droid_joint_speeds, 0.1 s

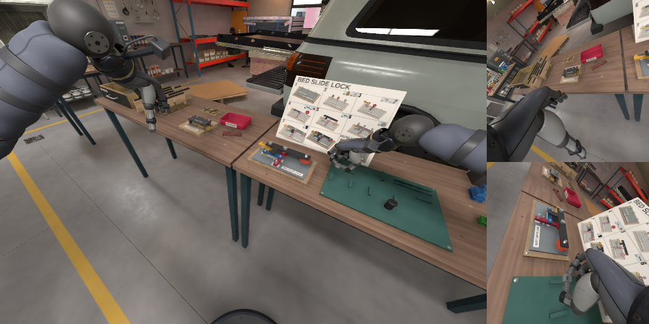R joints 122 75 -123 104 95 -49 4, 537 -367 61, -1 0 -100, 92 39 -1, 5, tips 18 32 106, 18 60 108, 7 45 64, -10 42 57, -22 42 52. L joints 99 43 -63 98 70 -99 49, 574 203 248, 0 0 -100, -100 0 0, 96, tips 15 12 123, 21 -106 124, 4 -106 125, -13 -107 122, -28 -104 102. Torso joints 620. Base. Camera 134 -5 452, 75 -5 -66, -6 -100 0

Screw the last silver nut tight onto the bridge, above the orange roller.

[-0.31, -0.43, 0.20, -0.49, 0.70, 0.06, -0.98, 1.00, 0.000, 0.000, 0.000, 0.000, 0.000, 0.000, 0.000, 0.000, 0.000, 0.000, 0.000, 0.000, 0.000, 0.000, 0.000, 0.00, 0.00, 0.00, 0.00, 0.00, 0.00, 0.00, 0.00, 0.000, 0.000, 0.000, 0.000, 0.000, 0.000, 0.000, 0.000, 0.000, 0.000, 0.000, 0.000, 0.000, 0.000, 0.000, 0.000, 0.000, 0.000, 0.00]
